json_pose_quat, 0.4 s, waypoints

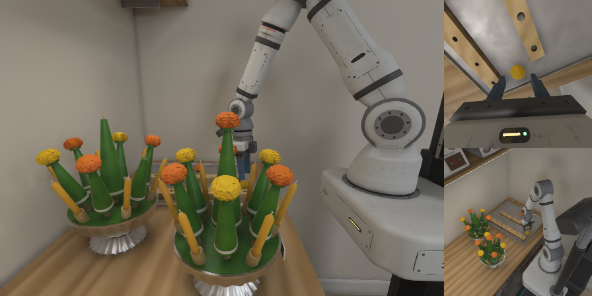R 387 -200 862, -8 3 -100, -37 -93 0, 54. Base. Camera 441 547 1156, 3 -96 -26, -100 -4 0
{"arm": {"position": [0.387, -0.200, 0.862], "rotation": [0.007, -0.981, 0.189, 0.044], "gripper": 0.054}, "base": [0.000, 0.000, 0.000]}

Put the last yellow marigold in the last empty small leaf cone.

{"arm": {"position": [0.386, -0.199, 0.822], "rotation": [0.006, -0.981, 0.189, 0.043], "gripper": 0.047}}
